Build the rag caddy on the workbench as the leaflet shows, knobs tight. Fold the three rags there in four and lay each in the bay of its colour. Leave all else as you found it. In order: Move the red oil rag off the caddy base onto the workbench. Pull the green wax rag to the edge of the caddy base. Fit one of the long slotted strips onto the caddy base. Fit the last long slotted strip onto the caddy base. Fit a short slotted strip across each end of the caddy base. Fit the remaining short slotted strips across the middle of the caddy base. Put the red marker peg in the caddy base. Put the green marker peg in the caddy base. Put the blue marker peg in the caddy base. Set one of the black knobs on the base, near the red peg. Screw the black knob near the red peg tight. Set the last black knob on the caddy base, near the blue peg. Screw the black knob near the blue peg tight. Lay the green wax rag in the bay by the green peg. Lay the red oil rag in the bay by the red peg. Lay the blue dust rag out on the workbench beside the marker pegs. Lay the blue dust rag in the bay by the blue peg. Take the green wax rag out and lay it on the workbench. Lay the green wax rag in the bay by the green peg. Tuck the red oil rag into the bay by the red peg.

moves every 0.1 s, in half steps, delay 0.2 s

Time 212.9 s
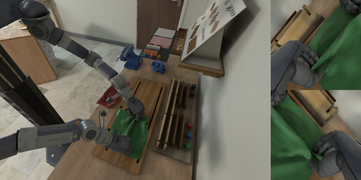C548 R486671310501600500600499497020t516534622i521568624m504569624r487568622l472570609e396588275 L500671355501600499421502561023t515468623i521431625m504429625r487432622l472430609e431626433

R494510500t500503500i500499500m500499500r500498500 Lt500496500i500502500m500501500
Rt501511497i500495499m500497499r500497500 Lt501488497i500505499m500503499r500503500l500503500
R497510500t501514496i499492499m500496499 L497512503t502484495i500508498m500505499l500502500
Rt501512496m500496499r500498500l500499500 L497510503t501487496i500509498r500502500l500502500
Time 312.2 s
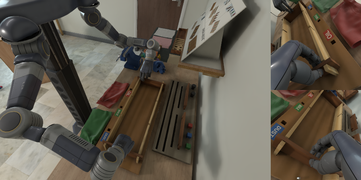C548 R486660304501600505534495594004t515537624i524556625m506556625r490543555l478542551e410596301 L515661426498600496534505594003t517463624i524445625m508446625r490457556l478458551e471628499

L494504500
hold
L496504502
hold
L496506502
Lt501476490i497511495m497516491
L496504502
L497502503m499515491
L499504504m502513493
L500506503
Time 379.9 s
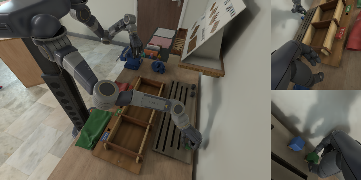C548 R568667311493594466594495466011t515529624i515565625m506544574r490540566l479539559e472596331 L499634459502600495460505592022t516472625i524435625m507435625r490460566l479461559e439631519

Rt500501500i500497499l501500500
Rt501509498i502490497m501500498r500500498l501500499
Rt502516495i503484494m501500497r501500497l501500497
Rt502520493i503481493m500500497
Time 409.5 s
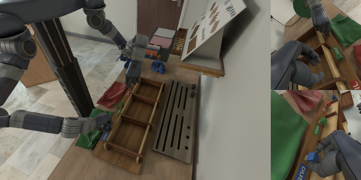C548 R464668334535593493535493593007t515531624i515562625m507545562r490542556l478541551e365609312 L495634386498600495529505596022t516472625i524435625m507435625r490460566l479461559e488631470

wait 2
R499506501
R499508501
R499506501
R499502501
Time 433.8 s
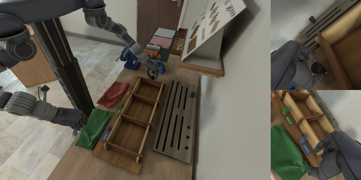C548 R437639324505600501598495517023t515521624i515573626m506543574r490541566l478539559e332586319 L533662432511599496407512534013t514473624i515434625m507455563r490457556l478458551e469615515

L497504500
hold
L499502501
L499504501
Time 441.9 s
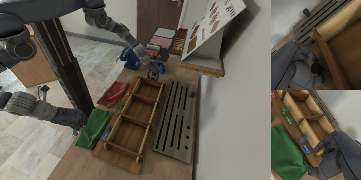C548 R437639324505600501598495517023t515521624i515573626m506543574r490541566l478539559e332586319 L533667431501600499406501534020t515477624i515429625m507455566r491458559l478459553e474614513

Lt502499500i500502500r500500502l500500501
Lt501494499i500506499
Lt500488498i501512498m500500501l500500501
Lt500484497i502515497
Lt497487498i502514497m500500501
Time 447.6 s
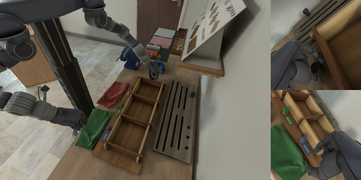C548 R437639324505600501598495517023t515521624i515573626m506543574r490541566l478539559e332586319 L533667432501600499406501533007t497469624i533438625m507456569r491459562l478459556e474614513

Lt517508500i484493500
Lt515504499i486497500
Lt509497499i493503499
Lt503490498i499511498
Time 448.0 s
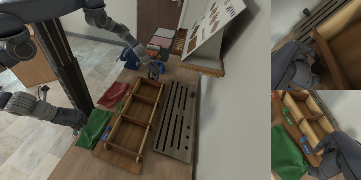C548 R437639324505600501598495517023t515521624i515573626m506543574r490541566l478539559e332586319 L533667432501600499406501534019t514477624i517429625m507456569r491459562l478459556e474614513

Lt501485497i502515497
Lt497487497i502514497
hold
Lt496487497i503514496
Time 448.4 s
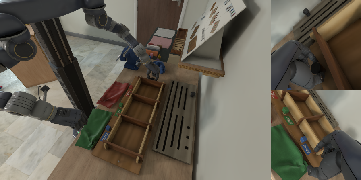C548 R437639324505600501598495517023t515521624i515573626m506543574r490541566l478539559e332586319 L533667431501600499406501534013t517472624i516434625m507456569r491459562l478459556e474614513

Lt496486497i504514496
Lt496485497i505515496
Lt496484497i505515496
Lt497483497i503515496
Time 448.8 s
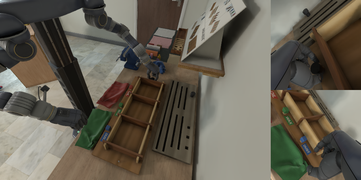C548 R437639324505600501598495517023t515521624i515573626m506543574r490541566l478539559e332586319 L533667431501600499406501534012t511472624i520435625m507456569r491459562l478459556e474614513

Lt499482497i501515496
Li499515496
Lt496496500i504502500
Lt496499500i505498500
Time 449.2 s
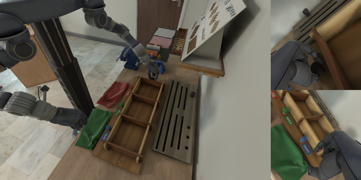C548 R437639324505600501598495517023t515521624i515573626m506543574r490541566l478539559e332586319 L532667431501600499406501534005t502468624i528441625m507456569r491459562l478459556e474614513

Lt496501500i505496500
Lt500503500i500494500
Lt507507500i492492500
Lt515508500i485492500
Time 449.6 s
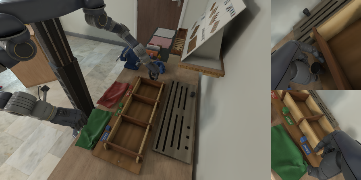C548 R437639324505600501598495517023t515521624i515573626m506543574r490541566l478539559e332586319 L533667432501600499406501534008t498470624i533437625m507456569r491459562l478459556e474614513

Lt517506500i485495500
Lt511500499i490500500
Lt505492498i497508499
Lt501486498i501514498
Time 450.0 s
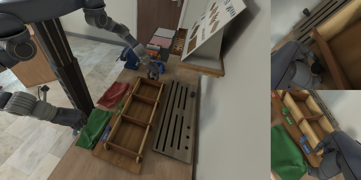C548 R437639324505600501598495517023t515521624i515573626m506543574r490541566l478539559e332586319 L533667432501600499406501534019t516476624i516430625m507456569r491459562l478459556e474614513

Lt501486497i502515497
Lt497487497
Li503514496
Lt496487497i504514496
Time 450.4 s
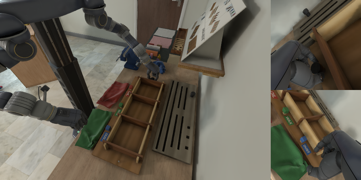C548 R437639324505600501598495517023t515521624i515573626m506543574r490541566l478539559e332586319 L533667431501600499406501534013t516472624i515434625m507456569r491459562l478459556e474614513

Lt495485497i505515496
Lt495484497i505515496
Lt497483497i504516496
Lt498482497i502516496
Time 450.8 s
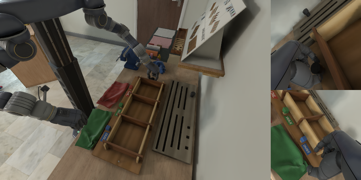C548 R437639324505600501598495517023t515521624i515573626m506543574r490541566l478539559e332586319 L533667431501600499406501534011t509472624i522435625m507456569r491459562l478459556e474614513

Li500515496
Lt503483498i498514496
Lt497499500i504499500
Lt496501500i505496500
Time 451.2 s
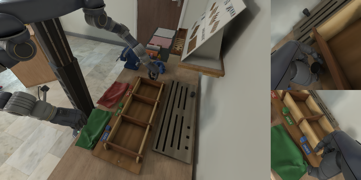C548 R437639324505600501598495517023t515521624i515573626m506543574r490541566l478539559e332586319 L533667431501600499406501534004t501467624i529442625m507456569r491459562l478459556e474614513

Lt498503500i503494500
Lt504506500i496492500
Lt512508500i488492500
Lt517507500i484494500
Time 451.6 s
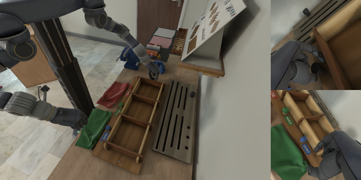C548 R437639324505600501598495517023t515521624i515573626m506543574r490541566l478539559e332586319 L533667432501600499406501533010t499471624i531435625m507456569r491459562l478459556e474614513

Lt514503500i488498500
Lt507496499i494505499
Lt503488498i500512498
Lt501485497i502515497
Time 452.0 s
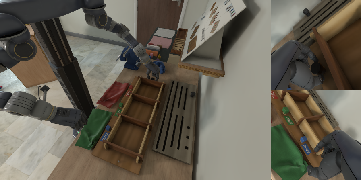C548 R437639324505600501598495517023t515521624i515573626m506543574r490541566l478539559e332586319 L533667432501600499406501534017t516475624i515431625m507456569r491459562l478459556e474614513

Lt498487497i502514497
Lt497487497
Lt496487496i503514496
Lt496486497i505514496
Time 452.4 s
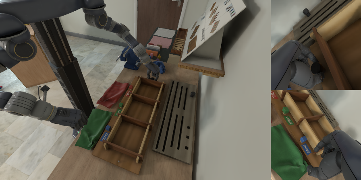C548 R437639324505600501598495517023t515521624i515573626m506543574r490541566l478539559e332586319 L533667431501600499406501534013t516473624i515434625m507456569r491459562l478459556e474614513

Lt496485497i506515496
Lt496483497
Lt498482497i503515496
Lt500482497i501515496
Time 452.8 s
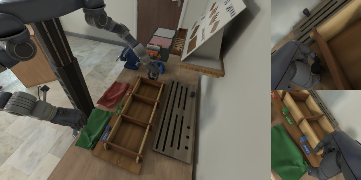C548 R437639324505600501598495517023t515521624i515573626m506543574r490541566l478539559e332586319 L533667431501600499406501534010t508471624i524436625m507456569r491459562l478459556e474614513

Li499515496
Lt496497500i503501500
Lt495500500i504497500
Lt496501500i504496500
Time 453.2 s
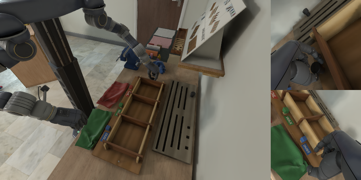C548 R437639324505600501598495517023t515521624i515573626m506543574r490541566l478539559e332586319 L533667432501600499406501534004t500468624i530441625m507456569r491459562l478459556e474614513

Lt502504500i499494500
Lt510508500i491492500
Lt516508500i485492500
Lt516506499i485495500
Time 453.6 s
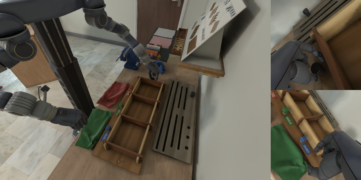C548 R437639324505600501598495517023t515521624i515573626m506543574r490541566l478539559e332586319 L533667432501600499406501534012t501472624i529434625m507456569r491459562l478459556e474614513

Lt510499499i492502500
Lt504491499i498509499
L499500501t501485497i501515497
Lt498487497i502514497
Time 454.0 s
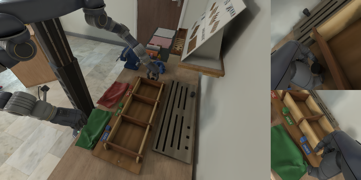C548 R437639324505600501598495517023t515521624i515573626m506543574r490541566l478539559e332586319 L533667432501600499406501534015t517474624i515432625m507456569r491459562l478459556e474614513

Lt497487497
Lt496487497i503514496
Lt496486497i504514496
Lt496485497i505515496
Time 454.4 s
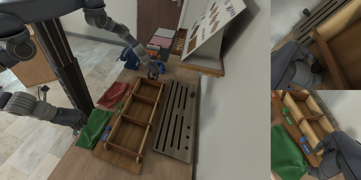C548 R437639324505600501598495517023t515521624i515573626m506543574r490541566l478539559e332586319 L533667431501600499406501534012t515472624i516434625m507456569r491459562l478459556e474614513

Lt496484497i505515496
Lt497483497i504516496
Lt499482497i502516496
Lt501482498
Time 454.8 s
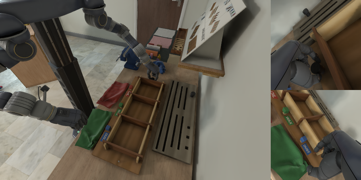C548 R437639324505600501598495517023t515521624i515573626m506543574r490541566l478539559e332586319 L533667431501600499406501534009t506471624i525437625m507456569r491459562l478459556e474614513

Lt496496500i503502500
Lt496499500i504499500
Lt496501500i505497500
Lt499502500i501495500
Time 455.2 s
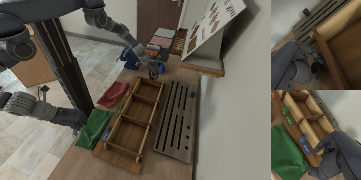C548 R437639324505600501598495517023t515521624i515573626m506543574r490541566l478539559e332586319 L533667432501600499406501533005t500468625i531440625m507456569r491459562l478459556e474614513

Lt506506500i494492500
Lt514508500i487492500
Lt517507499i484494500
Lt513502499i489499500
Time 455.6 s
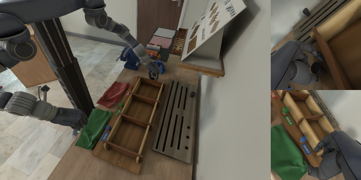C548 R437639324505600501598495517023t515521624i515573626m506543574r490541566l478539559e332586319 L533667432501600499406501534015t505474625i526432625m507456569r491459562l478459556e474614513

Lt506495498i495506499
Lt502487498i501513498
Lt500485497i502515497
Lt497487498i502514497
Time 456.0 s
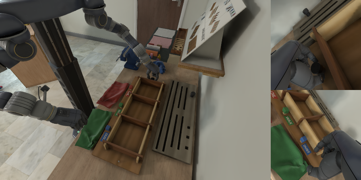C548 R437639324505600501598495517023t515521624i515573626m506543574r490541566l478539559e332586319 L533667432501600499406501534013t517473624i515433625m507456569r491459562l478459556e474614513

Lt496487497i502514496
Lt496487497i504514496
Lt496486497i505515496
Lt495485497i505515496
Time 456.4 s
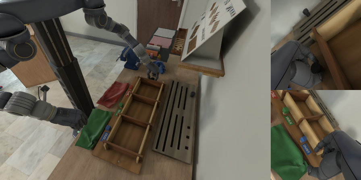C548 R437639324505600501598495517023t515521624i515573626m506543574r490541566l478539559e332586319 L533667431501600499406501534012t514472624i517434625m507456569r491459562l478459556e474614513

Lt496483497i504516496
Lt497482497i502516496
Lt500482497
Li498514496
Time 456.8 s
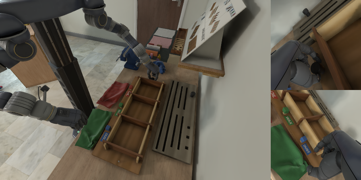C548 R437639324505600501598495517023t515521624i515573626m506543574r490541566l478539559e332586319 L533667431501600499406501534007t504470624i526438625m507456569r491459562l478459556e474614513

Lt497498500i504500500
Lt496501500i506498500
Lt497502500i504496500
Lt503505500i498493500
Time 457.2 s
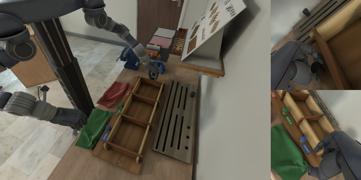C548 R437639324505600501598495517023t515521624i515573626m506543574r490541566l478539559e332586319 L533667432501600499406501533005t500468624i530440625m507456569r491459562l478459556e474614513

Lt511508500i490491500
Lt516508500i484493500
Lt515504500i486497500
Lt509497499i493504499
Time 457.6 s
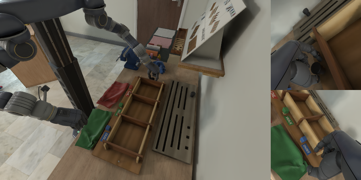C548 R437639324505600501598495517023t515521624i515573626m506543574r490541566l478539559e332586319 L533667432501600499406501534017t509476625i522430626m507456569r491459562l478459556e474614513

Lt504489498i499511498
Lt501485497i502515497
Lt497487497i502514497
hold
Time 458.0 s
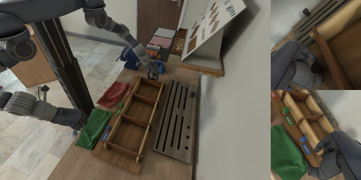C548 R437639324505600501598495517023t515521624i515573626m506543574r490541566l478539559e332586319 L533667432501600499406501534013t517473624i515433625m507456569r491459562l478459556e474614513

Lt496487497i503514496
L499500501t496486497i504514496
Lt496485497i505515496
Lt496484497i505515496
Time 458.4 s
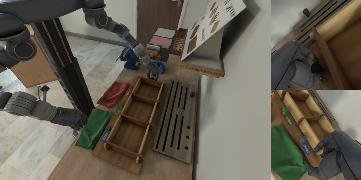C548 R437639324505600501598495517023t515521624i515573626m506543574r490541566l478539559e332586319 L533667431501600499406501534012t514472624i517434625m507456569r491459562l478459556e474614513

Lt497483497i503516496
Lt499482497i501515496
Li499514496
Lt497496500i504501500
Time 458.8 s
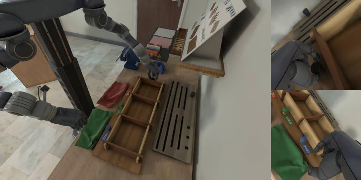C548 R437639324505600501598495517023t515521624i515573626m506543574r490541566l478539559e332586319 L533667431501600499406501534007t503469624i527439625m507456569r491459562l478459556e474614513

Lt496499500i505498500
Lt496501500i505497500
Lt500503500i500495500
Lt508507500i493492500
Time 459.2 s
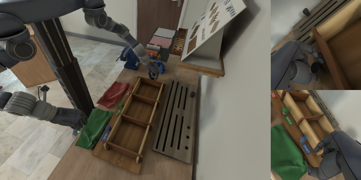C548 R437639324505600501598495517023t515521624i515573626m506543574r490541566l478539559e332586319 L533667432501600499406501533006t498469624i533439625m507456569r491459562l478459556e474614513

Lt515508500i485491500
Lt517506500i484494500
Lt511501499i490500500
Lt505493498i497508499
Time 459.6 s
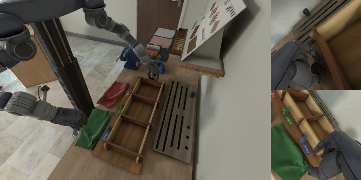C548 R437639324505600501598495517023t515521624i515573626m506543574r490541566l478539559e332586319 L533667431501600499406501534019t512476625i519429625m507456569r491459562l478459556e474614513

Lt501486497i501514497
Lt501486497i502515497
Lt497488498
Lt497487497i503514496
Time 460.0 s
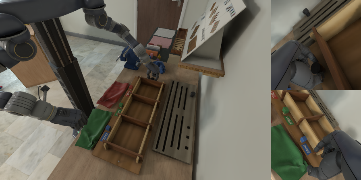C548 R437639324505600501598495517023t515521624i515573626m506543574r490541566l478539559e332586319 L533667431501600499406501534013t517472623i515434625m507456569r491459562l478459556e474614513

Lt496487497i504514496
Lt496486497i505514496
Lt496484497i505515496
Lt496483497
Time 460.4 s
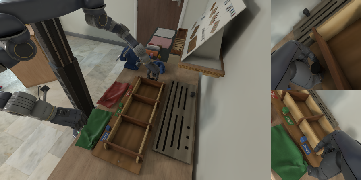C548 R437639324505600501598495517023t515521624i515573626m506543574r490541566l478539559e332586319 L533667431501600499406501534012t512472624i520435625m507456569r491459562l478459556e474614513

Lt498482497i502515496
Li500515496
Lt503483498i499514496
Lt496498500i504499500
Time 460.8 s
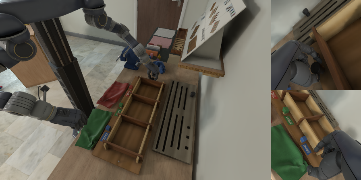C548 R437639324505600501598495517023t515521624i515573626m506543574r490541566l478539559e332586319 L532667431501600499406501534005t502468624i528440625m507456569r491459562l478459556e474614513

Lt495501500i505496500
Lt498503500i503494501
Lt504506500i496493500
Lt512508500i488492500
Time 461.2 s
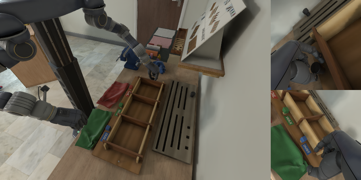C548 R437639324505600501598495517023t515521624i515573626m506543574r490541566l478539559e332586319 L533667432501600499406501533007t497469624i533438625m507456569r491459562l478459556e474614513

Lt517507500i484493500
Lt514503499i488498500
Lt508496499i494505499
Lt503488498i500512498
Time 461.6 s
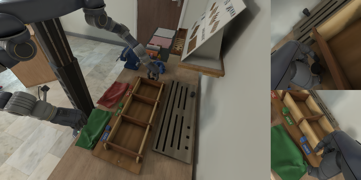C548 R437639324505600501598495517023t515521624i515573626m506543574r490541566l478539559e332586319 L533667432501600499406501534019t515477624i517429625m507456569r491459562l478459556e474614513

Lt501485497i502515497
Lt497487497i502514497
hold
Lt496487497i503514496
